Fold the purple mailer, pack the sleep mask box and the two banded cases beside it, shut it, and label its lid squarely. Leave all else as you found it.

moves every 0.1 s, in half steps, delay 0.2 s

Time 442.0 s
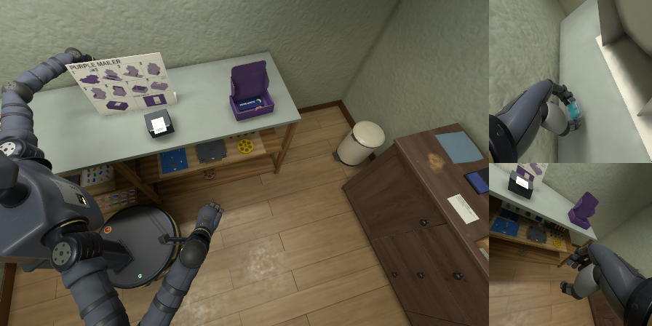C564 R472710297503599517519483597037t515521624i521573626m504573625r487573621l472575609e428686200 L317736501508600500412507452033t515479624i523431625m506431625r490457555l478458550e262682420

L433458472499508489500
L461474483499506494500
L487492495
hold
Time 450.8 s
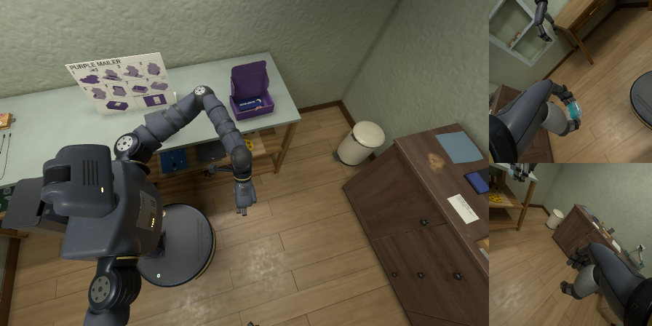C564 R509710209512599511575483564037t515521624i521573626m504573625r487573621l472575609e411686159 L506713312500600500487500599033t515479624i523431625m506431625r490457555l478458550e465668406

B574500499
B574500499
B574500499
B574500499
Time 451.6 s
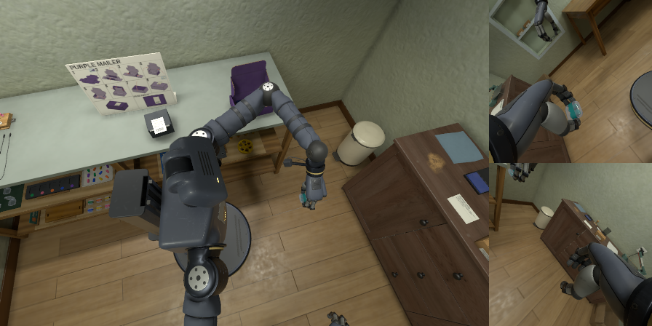C564 R573710215512599511575483564037t515521624i521573626m504573625r487573621l472575609e474686166 L570713318500600500488500599033t515479624i523431625m506431625r490457555l478458550e529668412

B566500499
B563500499
B561500499
B558500499
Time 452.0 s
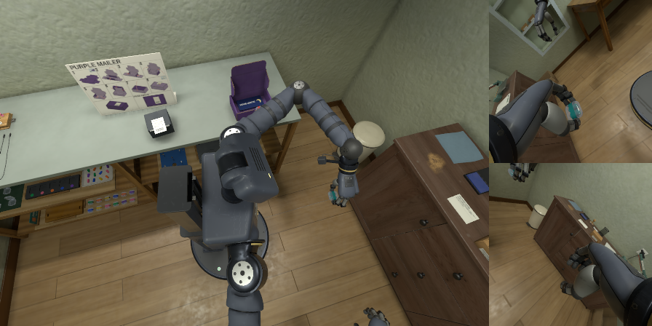C564 R602710217512599511575483564037t515521624i521573626m504573625r487573621l472575609e504686169 L600713320500600500488500599033t515479624i523431625m506431625r490457555l478458550e560668414

B554500499
B550500500
B546500500
B541500499
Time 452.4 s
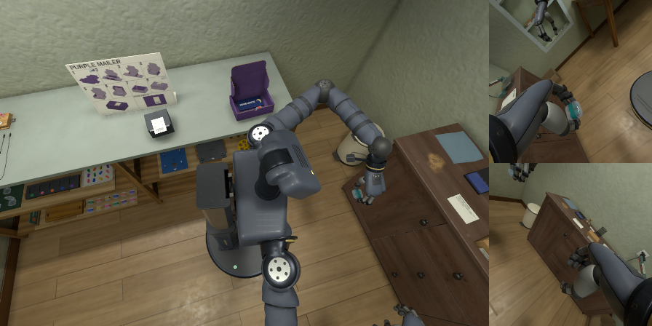C564 R627710219512599511576483563037t515521624i521573626m504573625r487573621l472575609e529686171 L624713323500600500488500599033t515479624i523431625m506431625r490457555l478458550e585669417

B537500499
B533500500
B528500500
B523500500
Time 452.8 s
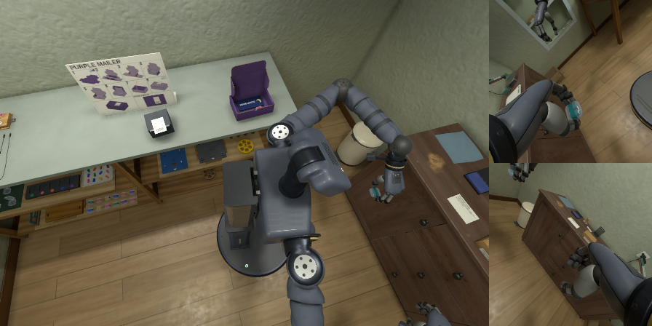C564 R644710221512599511576483563037t515521624i521573626m504573625r487573621l472575609e547686173 L642713324500600500488500599033t515479624i523431625m506431625r490457555l478458550e604669418

B518500500
B512500500
B507500500
hold
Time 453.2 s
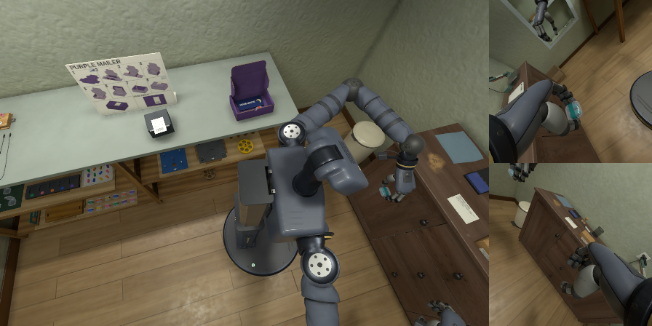C564 R653710221512599511576483563037t515521624i521573626m504573625r487573621l472575609e558686174 L651713325500600500488500599033t515479624i523431625m506431625r490457555l478458550e614669419

B501500504
Lt502486497 B501500510
B502500517
B502500523
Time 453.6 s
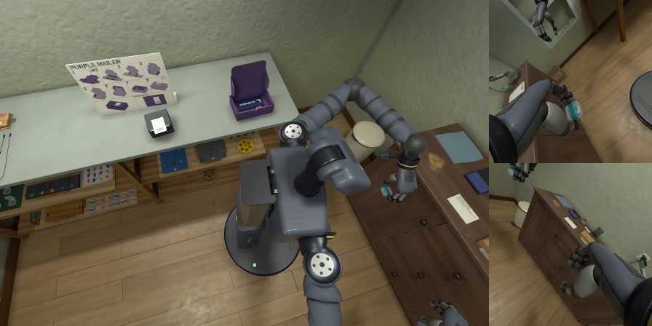C564 R655710222513599511575483564037t515521624i521573626m504573625r487573621l472575609e560686174 L652712325500600500488500599033t515479624i523431625m506431625r490457555l478458550e616669420

R502500504 B503500529
L499500503 B504500534
B505500539
B505501545
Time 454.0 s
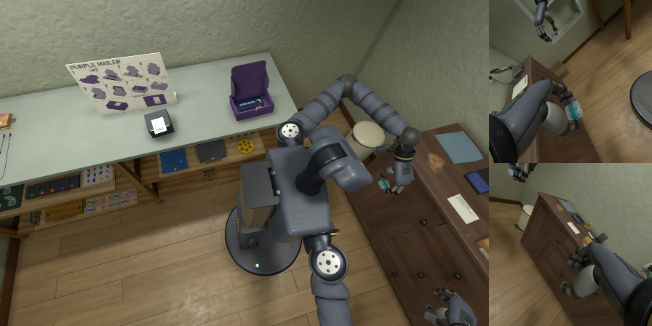C564 R664710233511599512569483570037t515521624i521573626m504573625r487573621l472575609e574686176 L652713336500600500479500598033t515479624i523431625m506431625r490457555l478458550e607669426

L500500500500498500500 B506501550
B506501554
L499500503 B507501559
R501500502 B507501563
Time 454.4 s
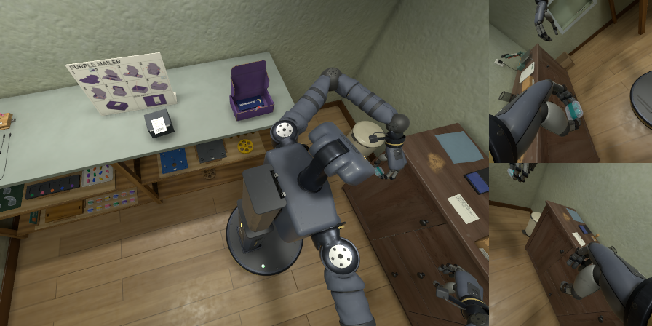C564 R675710250510599514560483578037t515521624i521573626m504573625r487573621l472575609e590686181 L650713350500600500466500594033t515479624i523431625m506431625r490457555l478458550e596668433

B508501567
B508501571
B509501574
R498498501 B509501576
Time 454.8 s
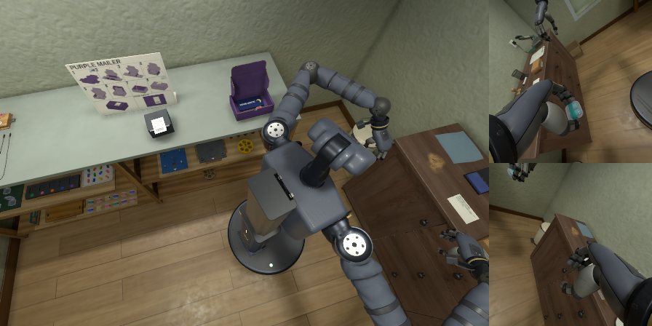C564 R688710279507599515543483589037t515521624i521573626m504573625r487573621l472575609e617686194 L643713372500600500448500585033t515479624i523431625m506431625r490457555l478458550e575669442

Lt500486497i499508498 B509501579
B509501581
B510501582
B510501583
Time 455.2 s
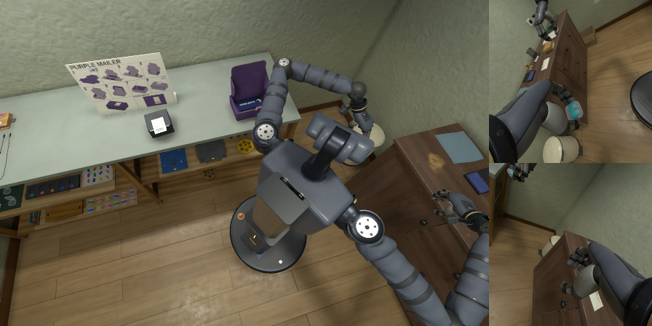C564 R695710315503599517521483596037t515521624i521573626m504573625r487573621l472575609e646686216 L630713395500600500429500571033t515479624i523431625m506431625r490457555l478458550e547669447

B509501585
B509501585
L497498499 B510501584
B510501583
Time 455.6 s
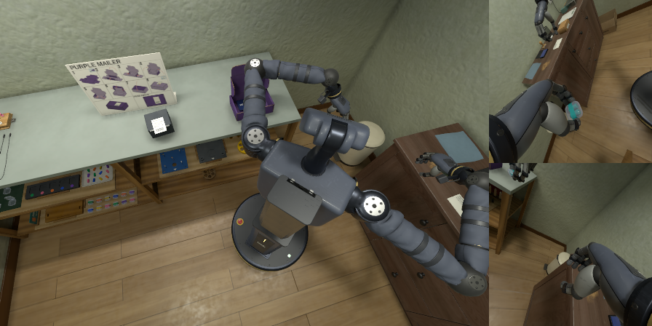C564 R693710356499599517496483599037t515521624i521573626m504573625r487573621l472575609e671686246 L610713416500600500414500550033t515479624i523431625m506431625r490457555l478458550e516669446

B509501583
B509501582
B509501579
B509501576
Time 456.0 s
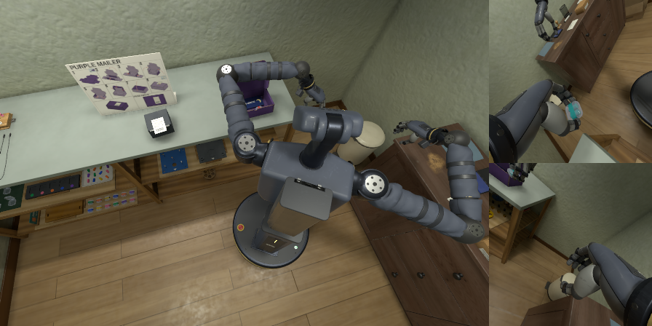C564 R681710394494599516471483594037t515521624i521573626m504573625r487573621l472575609e688686283 L585713431500600500404500527033t515479624i523431625m506431625r490457555l478458550e487668436

B508501574
B508501571
B508501567
B507501563
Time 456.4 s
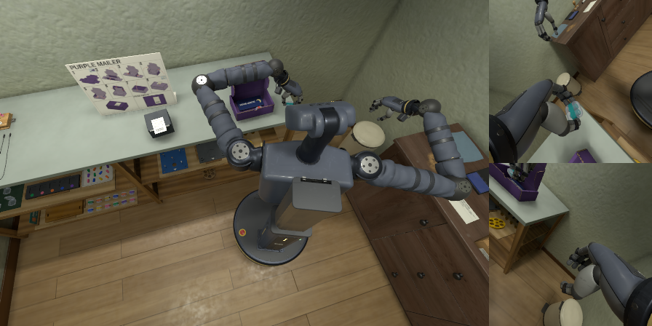C564 R662710425491599514450483585037t515521624i521573626m504573625r487573621l472575609e694686319 L560713439500600500400500504033t515479624i523431625m506431625r490457555l478458550e463668421

B506501559
B506501555
B506501550
B505501544
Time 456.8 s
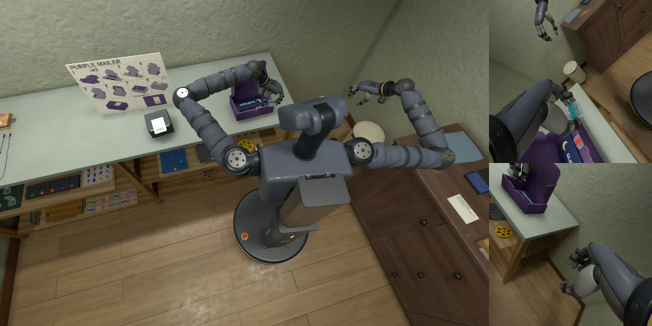C564 R641710446489599512435483574037t515521624i521573626m504573625r487573621l472575609e693686349 L538713441500600500401500485033t515479624i523431625m506431625r490457555l478458550e446668404

R502500499 L503500501 B504501539
B504501534
B503501528
Le499496498 B502501522
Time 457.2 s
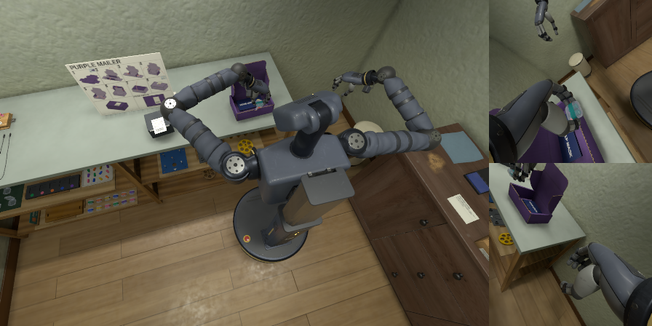C564 R624710460487599510425483564037t515521624i521573626m504573625r487573621l472575609e687686374 L522713440500600500404500471033t515479624i523431625m506431625r490457555l478458550e435668388

B502501516
R504500498 L502498499 B501501510
R502500499
hold
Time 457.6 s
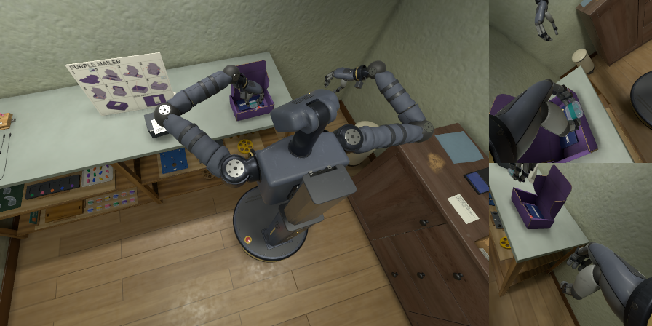C564 R617710464486599510422483560037t515521624i521573626m504573625r487573621l472575609e685686381 L517713439500600500406500466033t515479624i523431625m506431625r490457555l478458550e433668383

hold
hold
hold
L490528531 B500500500
L483556561
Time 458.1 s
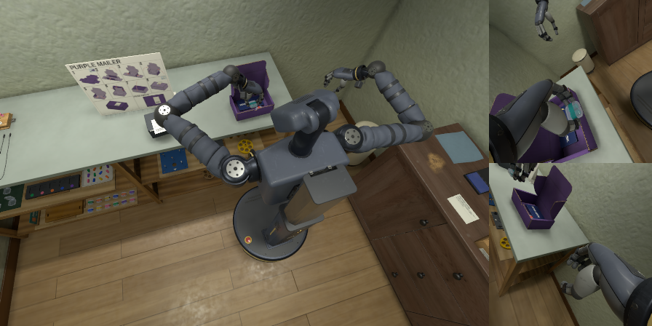C564 R617710464486599510422483560037t515521624i521573626m504573625r487573621l472575609e684686381 L517713439500600500406500466033t515479624i523431625m506431625r490457555l478458550e432668383

L481572571
L484572563e519538526
L489574538e512536516
L494578516e507540510
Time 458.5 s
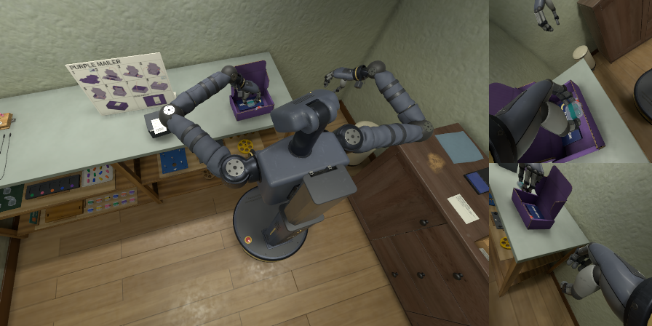C564 R617710464486599510422483560037t515521624i521573626m504573625r487573621l472575609e684686381 L514722449500600499406500466033t515479624i523431625m506431625r490457555l478458550e435675387

L495580504e501538502
L499576503e504538503
L500558500e504526503
L502536499e503516501
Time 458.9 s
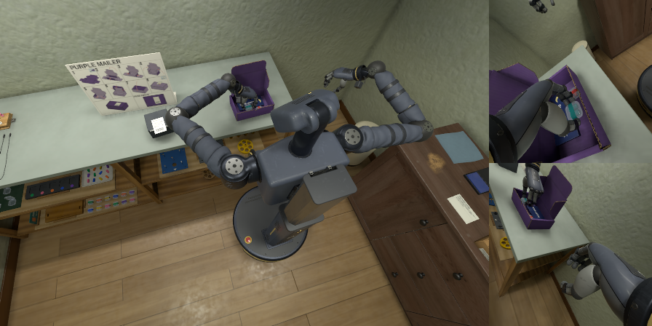C564 R617710464486599510422483560037t515521624i521573626m504573625r487573621l472575609e684686381 L512739455500600500406500466033t515479624i523431625m506431625r490457555l478458550e437683390

L500516500
L499506498
hold
hold
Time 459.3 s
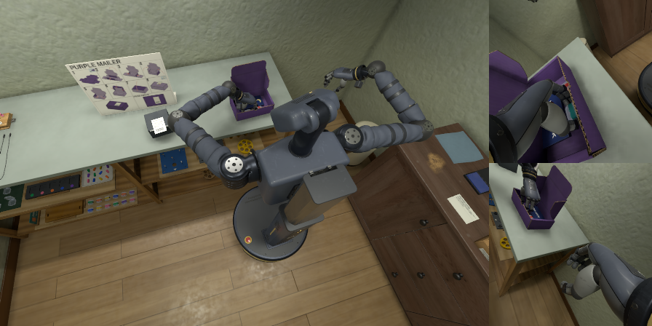C564 R617710464486599510422483560037t515521624i521573626m504573625r487573621l472575609e684685381 L512749455500600500406500466033t515479624i523431625m506431625r490457555l478458550e438687391

L500500500t500489498i500506499m500505499
Lt500496500i500502500m500502500
Lt500501500i500499500m500499500
Lt500502500i500498500m500498500
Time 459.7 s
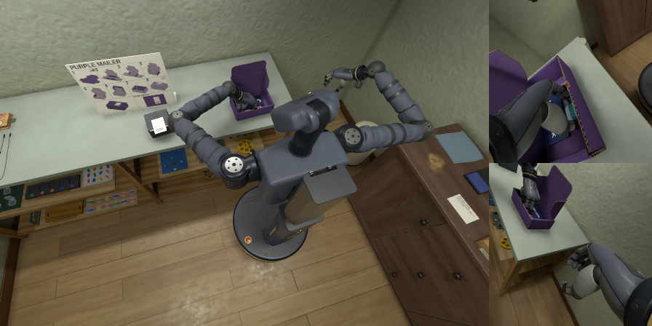C564 R617710464486599510422483560037t515521624i521573626m504573625r487573621l472575609e684686381 L512749455500600500406500466033t514479624i523431625m506430625r490457555l478458550e438687390

Lt500503500i500497500m500497500
Lt500504500i500496500m500496500
Lt500505500i500492500m500492500r500502504l500502504
Lt501503500i500492500m500491500l500501503
Li500493500m500492500r500502507l501502505
Li500498500l500501502
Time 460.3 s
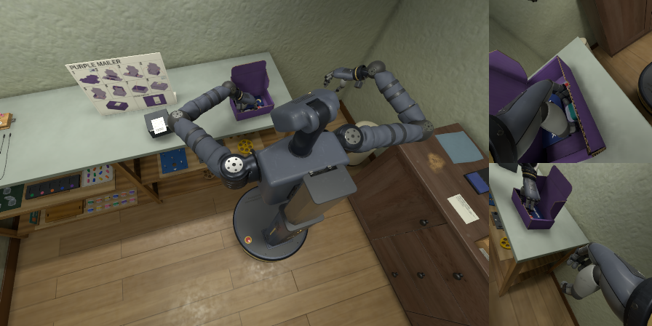C564 R617710464486599510422483560037t515521624i521573626m504573625r487573621l472575609e684686381 L512749455500600500406500466044t514484624i523425625m506425625r490458556l478459551e438687390

Li500501500r500500504l500500502
Lr500500502l500500502
L500498500m501500500r500500502
L500488500m501501500r500500502
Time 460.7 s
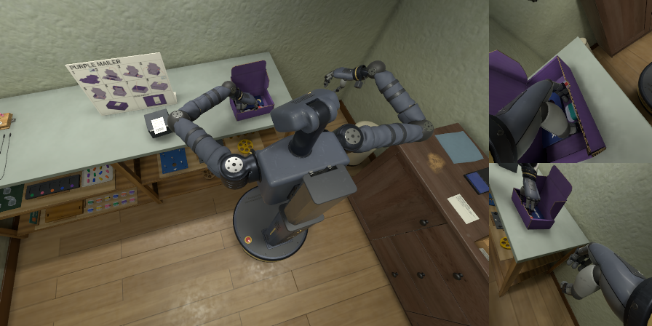C564 R617710464486599510422483560037t515521624i521573626m504573625r487573621l472575609e684686381 L512749455500600500406500466051t515486624i523420625m506418625r490459564l478460556e438687390

L500474500m500502500l500500502
L500452500m500503500
L501432497
Re500502500 L503418492l501500501e495456494
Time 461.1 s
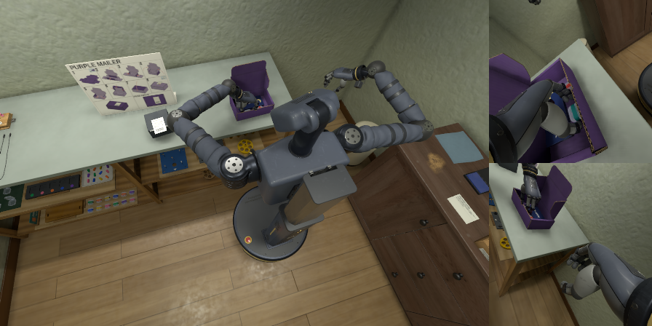C564 R617710464486599510422483560037t515521624i521573626m504573625r487573621l472575609e684686381 L512745455500600500406500466051t515486624i523421625m507419625r490459566l478460558e438686390

L503418488e494452492
L502448490e494474492
L500482496e499490498
L500500500
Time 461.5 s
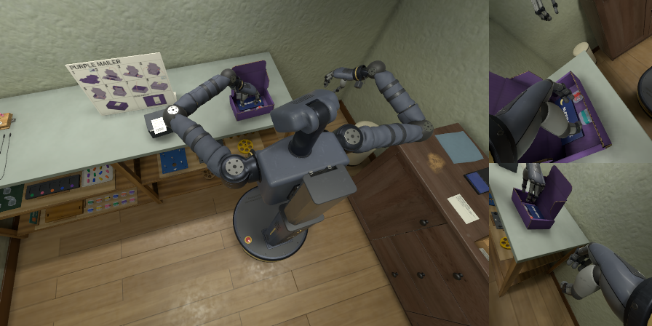C564 R617710464486599510422483560037t515521624i521573626m504573625r487573621l472575609e684686381 L513728453500600500406500466050t515486624i523421625m507421625r490459566l479461559e436678389

hold
hold
Lt500502500i500496501m500499500r500501501
Lt500510501i499488501m499492501r500503512l501502505
Lt500520500i498479500m498482501r498491538l501500525
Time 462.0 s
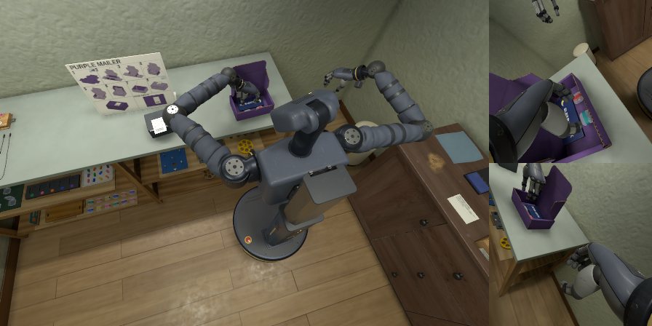C564 R617710464486599510422483560037t515521624i521573626m504573625r487573621l472575609e684686381 L513727453500600500406500466050t515486624i523421625m507421625r490459566l479460559e436676389

Lt500523498i498480498m498477500r497460553l497477545
Li498489498m498482499r496435540l491443538
Li499494498m499490499r499451517l492439516
Lr501475500l497462498
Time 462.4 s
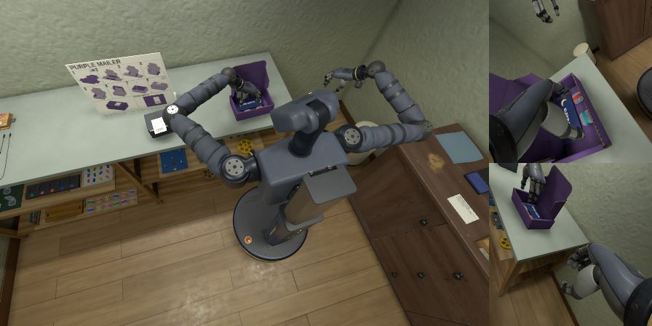C564 R617710464486599510422483560037t515521624i521573626m504573625r487573621l472575609e684686381 L513727453500600500406500466087t515504625i522400626m505404626r488450607l479460588e436676389

Lt500501500i500498500r501488498l501487495
Lr500492498l500494497
hold
hold
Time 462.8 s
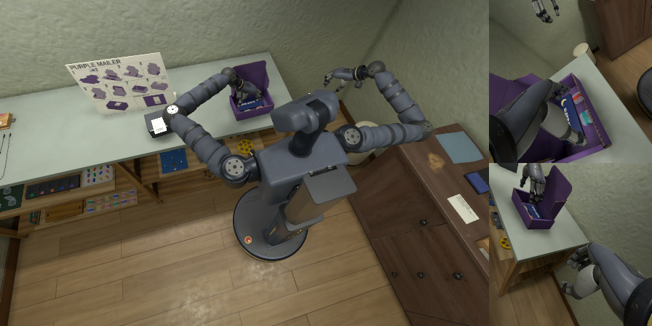C564 R617710464486599510422483560037t515521624i521573626m504573625r487573621l472575609e684686381 L513727453500600500406500466096t515512623i521394624m504394625r488396622l473400605e436676389

R461490525499490498500t500495501i500504500m500505500r500505500l501505500 L504498489505502502500l500498499
R425478551500482496500i500505500r500506500l501506500 L508494480512506506500
R406478563500478496500t500495500 L509496478514508507500
R405482561498478496500 L510500475514508507500
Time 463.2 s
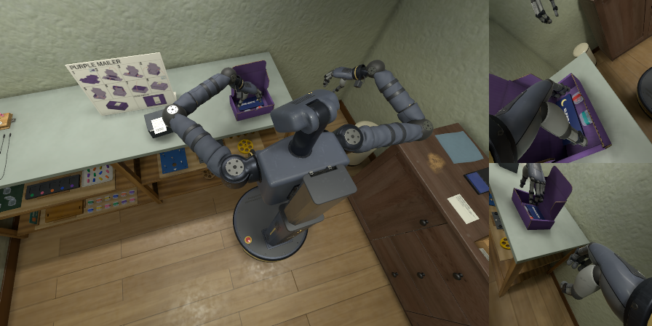C564 R614709465486599509420483558039t515520624i521574626m504574625r487574621l472576609e684685386 L513727452499600502406500467096t515512623i521394624m504394625r487393622l472396602e436676389

R408482557500478496500m500501500 L512502470513506505500
R409484556500478496500e437466596 L512504470513506505500
R406488554500478496500e428466592 L511508468514508507500
R402490555501478497500 L510510469514508507500
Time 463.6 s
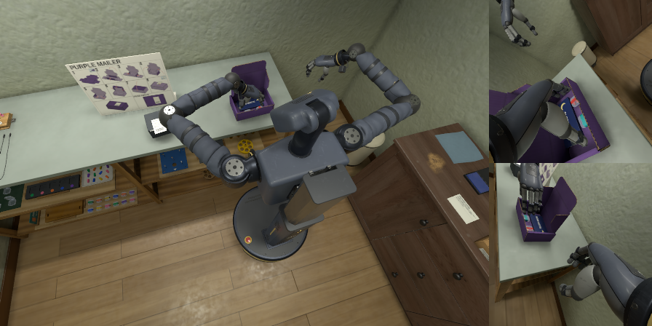C564 R594705479489599506411487543047t515515624i521578626m504578625r487579621l473581609e673677410 L515727447495599512404499472096t515512623i521394624m504394625r487393621l472395602e434674386

R401494552501478497500 L510512471514508507500
R401496547500478496500 L511516472514508507500
R401500543500476496500 L512518474513506505500
R397500540501476497500e391488561 L509522476512506506500
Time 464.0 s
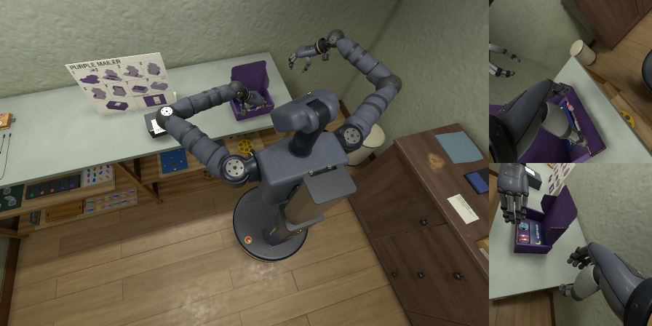C564 R572702491491600504404490528048t515515624i521578626m504578625r487579621l473581609e656671430 L518729441491597524403496477096t515512623i521394624m504394625r487393621l472395602e432673384

R394502533500474496500e383486551 L507526481512508507500
R392504525502472495500 L507528486514508507500
R392508511502470495500 L506530490514508507500
R393510498499468494500 L505534497514508507500
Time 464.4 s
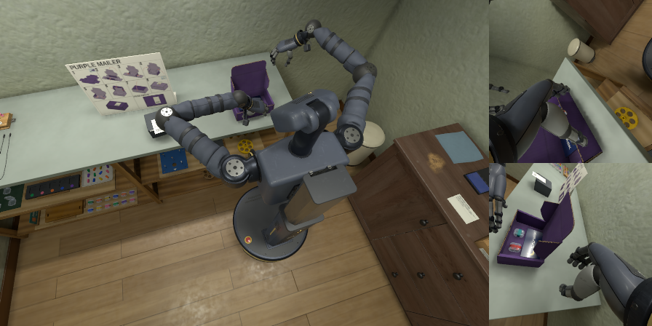C564 R550703499494600501401494509048t515515624i521578626m504578625r487579621l473581609e631669443 L520734437488593534402493482096t515512623i521394624m504394625r487393621l472395602e432674383

R398512476499468494500 L505536506514506507500e504516509
R410512459501468493500 L502536510513506505500
R448508469500480496500 L503522505508504503500
R483502488 L501508502
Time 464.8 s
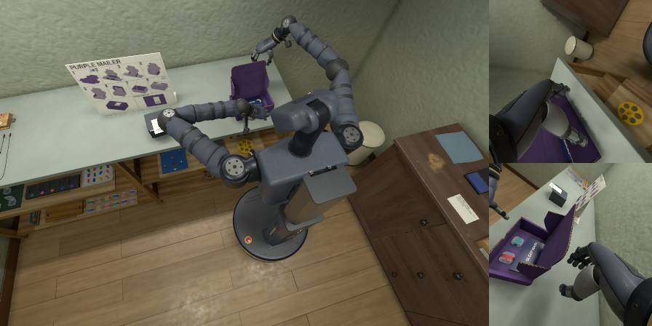C564 R527705498498600500401498485048t515515624i521578626m504578625r487579621l473581609e604670448 L521741436485589544401490486096t515512623i521394624m504394625r487393621l472395602e432677385

R502500499501500502500
hold
hold
R498498501
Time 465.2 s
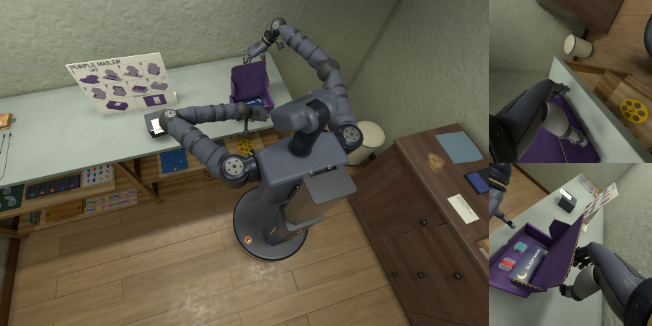C564 R520706494500600500403500476048t515515624i521578626m504578625r487579621l473581609e597670448 L521744438485587547401489487096t515512623i521394624m504394625r487393621l472395602e433679385

hold
R503498492 L497504508
R505494478e525490501 L491514524
R507492472 L490516529
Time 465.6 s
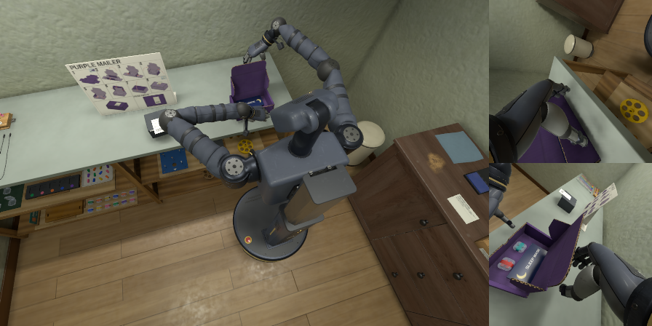C564 R520706494500600500403500476048t515515624i521578626m504578625r487579621l473581609e597670448 L521744438485587547401489487096t515512623i521394624m504394625r487393621l472395602e433679385

R508496474 L492508520
R509498472 L497502508
R511498464
R514504456
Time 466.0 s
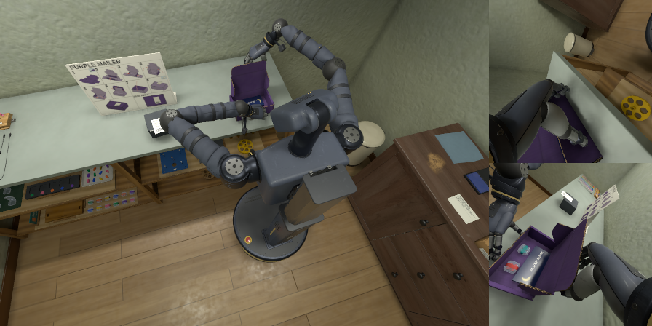C564 R521705489500600500403500476048t515515624i521578626m504578625r487579621l473581609e603669448 L519746442485587547401489487096t515512623i521394624m504394625r487393621l472395602e433680386

R517510452e548496495 L500500500
R516518450
R516526450
R515536453
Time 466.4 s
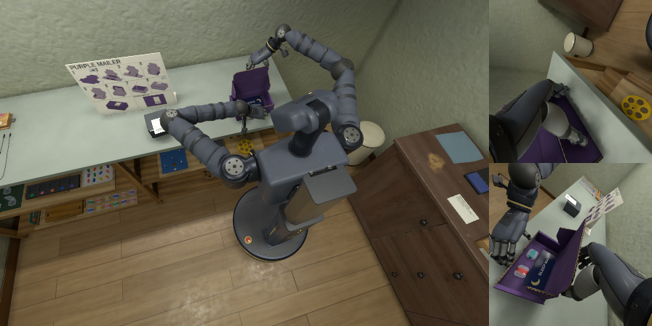C564 R524706480500600500403500476048t515515624i521578625m504578625r487579621l473581609e613668448 L519746443485587547401490488096t515512623i521394624m504394625r487393621l473395602e433680386

R513542458 Ll498501501
R511544468i501500500 L503498492
R509544476 L509496473
R506542484 L514492456
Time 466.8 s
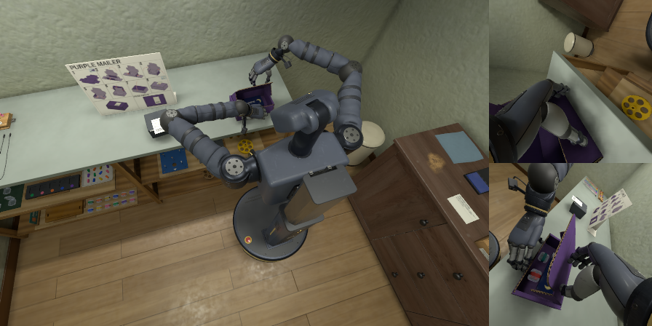C564 R527713470500600500403500476048t515515624i520578625m504578625r487579621l473581609e622671447 L519746443485587547401489488096t515512623i521394624m504394625r487393621l472395602e433680386

R502536490e504508500 L518484440l501500500
R502534495 L515468433492496497500
R501532497 L508450428480490492500
R502532499 L498450439472486487500
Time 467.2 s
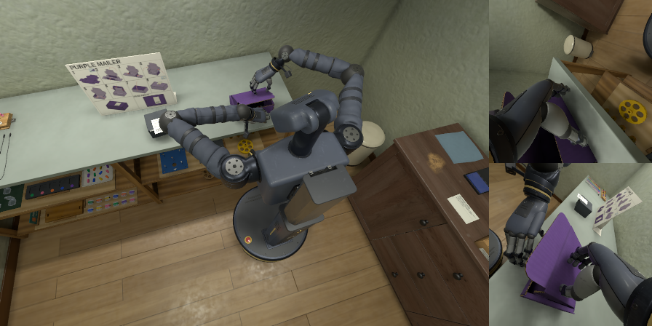C564 R528721466500600500403500476048t515515624i521578625m504578625r487579621l473581609e625674446 L522744434485587548401489487096t515512623i521394624m504394625r487393621l471396603e432681384

R500526500 L487466459469484486500
R499522503 L480476481466484485500
R499518503 L476476496466484485500
R499514503 L479478503474486488500
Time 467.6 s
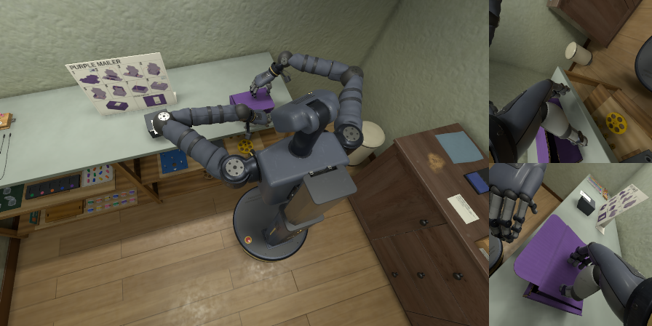C564 R529728466500600500403500476048t515515624i521578625m504578625r487579621l473581609e625677446 L522735420489595530402495479096t515512623i521394624m504394625r487393621l472396602e428676379

Ri500501500
hold
hold
hold
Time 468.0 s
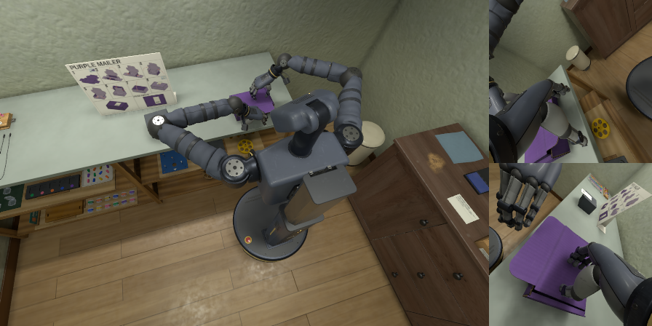C564 R529730466500600500403500476048t515515624i522578625m504578625r487579621l473581609e625679446 L518731419495599512404499471096t515512623i521394624m504394625r487393621l472396602e426675375

Rt500492500i499510500m500508500r500508500l500508500 L485494511486494493500
Rt500488500i499516500m500512500r500512500l500512499 L473492522475488490500
Ri499517499 L479506521482490491500e497504495
Rt501493500i500511499 L491524513e501510502
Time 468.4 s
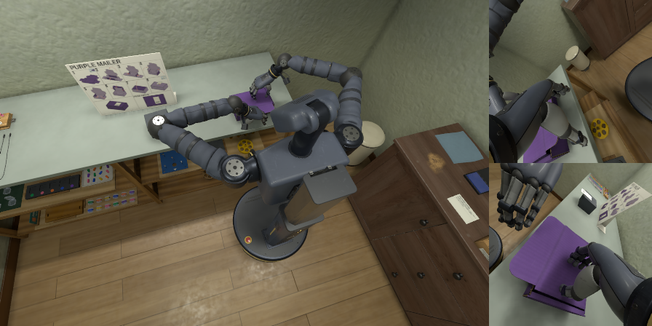C564 R529730466500600500403500476051t515514624i521580625m504580626r487581621l473584610e625679446 L517731420496600508405499470096t515512623i521394624m504394625r487393621l472396602e425675374

Ri500501500r500502500 L497530508500500500500e503516505
R500496504t501496500i500495501 L498528505e502510504
R491474522t500499500 L499518503e501506502
R479452543499500503500t500501500 Ll499500500
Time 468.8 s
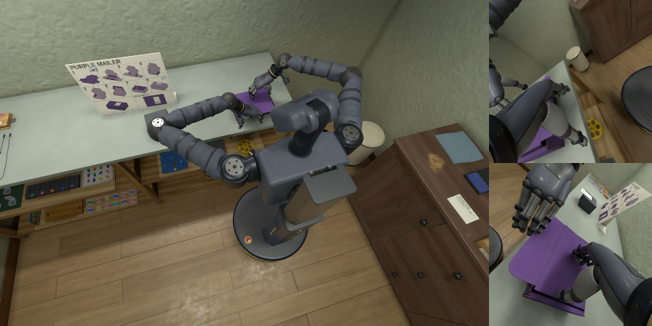C564 R528730466500600500403500476075t515503624i521597625m504590625r487591621l473591609e625678447 L514735423500600500406500466096t515512623i521394624m504394625r487393621l472396602e425677374

R463472557498498510500e452498510
R449504564496500515500 Ll499499500
R442522570497500517500
R443528567497500517500
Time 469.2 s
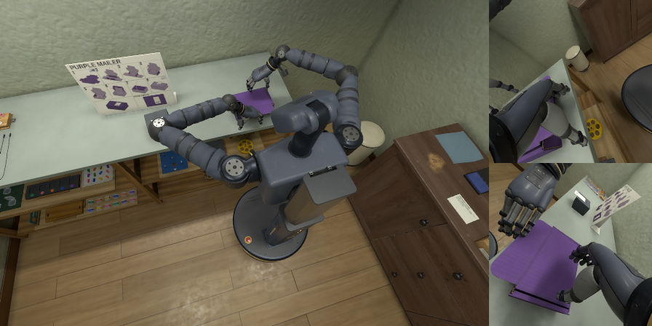C564 R524724474497600499403496475073t515502624i520591626m504590625r487591621l473591609e618677448 L514737423500600500406500466096t515512623i521394624m504394625r487393621l472396603e425679374

R457544545497502512500
R475556523500502509500 L500500500l500501500
R492550502e495526498 Ll500501501
R503536488501500502500e511512499 L501502502l500499500
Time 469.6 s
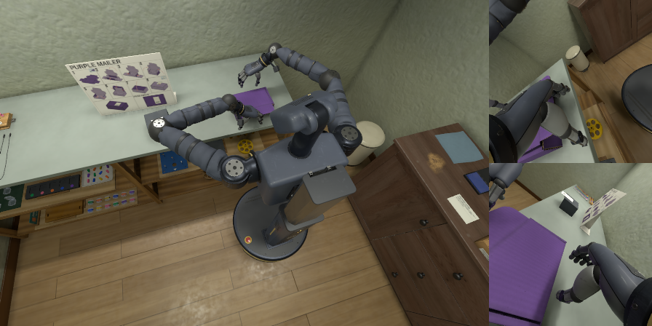C564 R512731487486599495404485476073t515503624i520591626m504590625r487591621l473591608e603686449 L514737423500600500406500466096t515512623i521394624m504394625r487393621l472395602e425679374

R507520481 L499512503
R507510481 L498522505l500501500
R504502489 L498524510
L496524511
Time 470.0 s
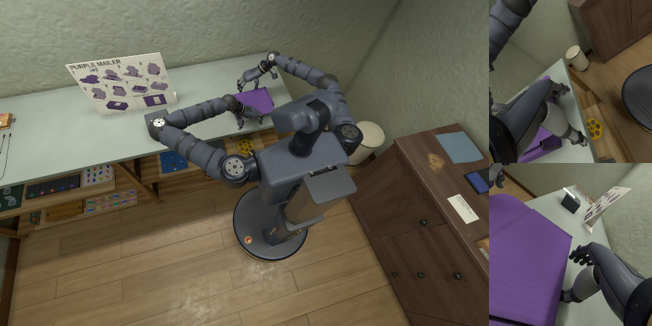C564 R511739486483599496404483476073t515503624i520591626m504590625r487591621l473591608e604691449 L514738424500600500406500466096t515512623i521394624m504394625r487393621l472395602e425679374

L495522513
Rt504500501i501499500 L494520516
Rt505500501 L492514520508498503500r497498500l496498499
Rt506501501 L492506521517498507500
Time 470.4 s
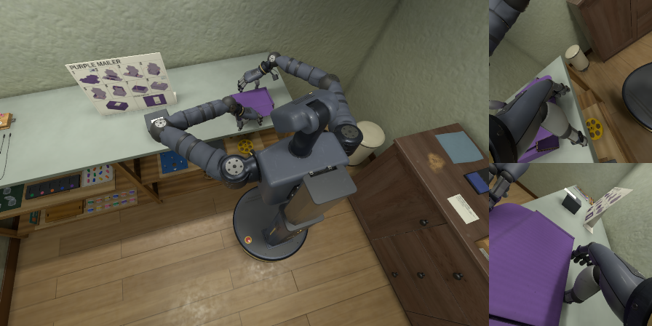C564 R512739485483599496404483476073t512503624i520591626m504590625r487591621l473591608e605691449 L514742425501600501406501467096t515512623i521394624m504394625r490394622l475397603e426681375

Rt505502501i501500500 L491500522525496510500r496497500l494498499
Rt504512501i501495501m500497500 L491494527528496509500l493497499
Rt505523499i501489500m500494499 L490488529523494507500r493497499
Rt507532497i501484500m500492499 L490484529516494506500r492497499
